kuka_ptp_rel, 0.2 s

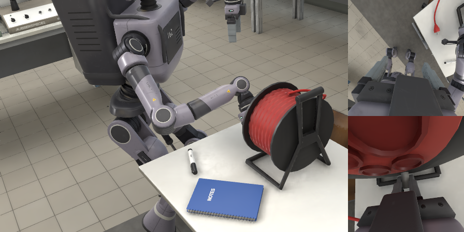R joints 42 39 -44 97 17 -92 80, 554 -350 811, 49 -40 -77, -70 -71 -8, 19. L joints 119 2 -91 75 -62 97 -105, 403 -28 1072, 0 0 -100, 0 -100 0, 94. Torso joints 310. Camera 696 -1616 1681, -30 81 -51, 95 28 -12

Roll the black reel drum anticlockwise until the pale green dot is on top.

R: PTP_REL {A1 0.69, A2 0.67, A3 -1.06, A4 0.29, A5 0.12, A6 -3.29, A7 -2.07}
R: GRIP(16.2)
L: PTP_REL {A1 0.05, A2 -0.01, A3 0.02, A4 0.06, A5 0.02, A6 0.00, A7 0.08}
